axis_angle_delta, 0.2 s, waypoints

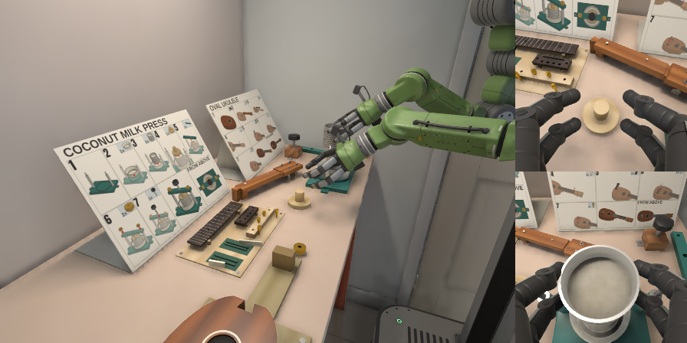R 463 -83 174, 78 -1 -62, -1 -100 0, 70, tips 18 -45 146, 18 41 146, -18 41 147, -18 -45 147. L 487 133 100, 78 13 -61, 17 -99 1, 45, tips 19 31 147, 18 -30 147, -18 -31 146, -18 31 146. Base. Camera 319 880 440, 38 -84 -40, -91 -41 -1

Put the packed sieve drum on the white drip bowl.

right position: -0.2 0.3 -1.5; rotation: 0.84 0.47 0.28 0.3; gripper: 5.5; thumb: 0.0 0.8 -0.1; index: 0.0 -1.7 -0.3; middle: 0.0 -1.7 -0.2; ring: 0.0 2.0 -0.2
left position: 0.0 0.1 -0.1; rotation: 0.80 -0.29 -0.52 0.7; gripper: 4.5; index: 0.0 -0.1 0.0; middle: 0.0 -0.1 0.0; ring: 0.0 0.1 0.0
base: 0.0 0.0 0.0
